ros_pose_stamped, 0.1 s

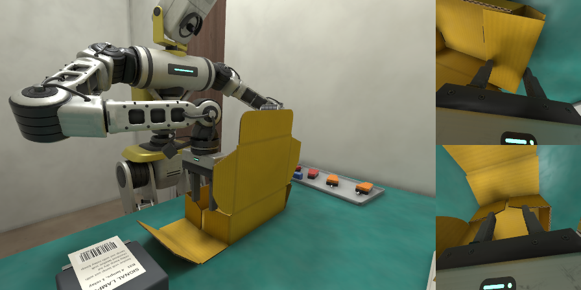R 377 -131 883, 1 0 -100, -100 -2 -1, 52. L 380 127 882, 24 -30 -92, 6 95 -30, 59. Base. Camera 752 -455 1129, -70 68 -22, 69 72 3
right_pose: {position: {x: 0.3770, y: -0.1305, z: 0.8828}, orientation: {x: -0.715, y: 0.699, z: -0.004, w: 0.006}}
right_gripper: {position: 0.0518}
left_pose: {position: {x: 0.3799, y: 0.1270, z: 0.8818}, orientation: {x: 0.011, y: 0.981, z: -0.152, w: 0.123}}
left_gripper: {position: 0.0585}
base: {forward: 0.0000, left: 0.0000, turn_left: 0.000}

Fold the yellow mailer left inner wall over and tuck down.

right_pose: {position: {x: 0.3780, y: -0.1318, z: 0.8749}, orientation: {x: -0.715, y: 0.700, z: -0.001, w: 0.002}}
right_gripper: {position: 0.0525}
left_pose: {position: {x: 0.3825, y: 0.1097, z: 0.8719}, orientation: {x: 0.008, y: 0.982, z: -0.108, w: 0.155}}
left_gripper: {position: 0.0537}
base: {forward: -0.0001, left: 0.0000, turn_left: 0.000}
